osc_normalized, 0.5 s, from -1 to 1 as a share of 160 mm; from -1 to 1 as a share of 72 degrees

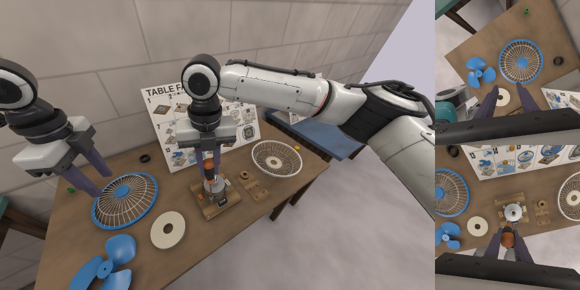R 414 12 223, 0 0 -100, 12 -99 0, 29. L 380 300 229, 0 0 -100, 100 8 0, 50. Base. Camera 153 -3 566, 73 -3 -68, -4 -100 0

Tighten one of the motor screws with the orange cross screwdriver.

[0.001, 0.001, -0.027, 0.000, -0.001, 0.009, 1.00, 0.000, 0.000, 0.000, 0.000, 0.000, 0.000, 0.21, 0.000, 0.000, 0.000]
